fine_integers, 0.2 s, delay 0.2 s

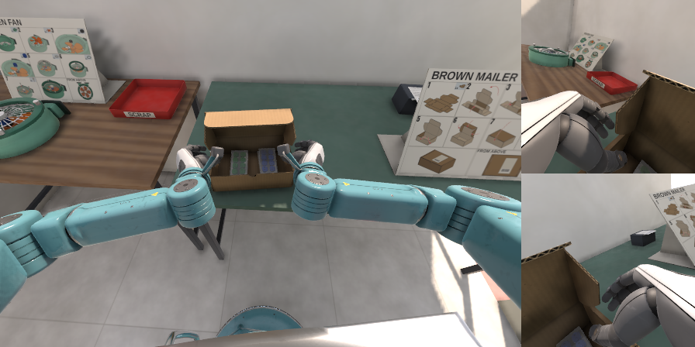R 540 -126 108, 73 40 -56, 48 -88 0, 36, tips 15 22 124, 22 75 124, 4 71 125. L 547 95 110, 71 -44 -56, -52 -85 0, 35, tips 15 -23 124, 22 -75 125, 4 -71 125. Base. Camera 166 -7 513, 60 -6 -80, -9 -100 0
54026,-12576,10811,-25059,-6390,-13295,3582,1515,2240,12405,2169,7498,12439,439,7146,12548,54726,9528,10989,24685,-7005,13181,3483,1513,-2296,12442,2152,-7454,12472,355,-7105,12547,0,0,0

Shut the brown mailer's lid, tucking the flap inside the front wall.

51065,-16076,13377,-25083,-6592,-13124,3589,1537,2121,12434,2151,7317,12476,443,7129,12545,51738,13132,13355,24695,-7274,13127,3518,1526,-2211,12437,2127,-7277,12486,359,-7117,12536,4,-3,1
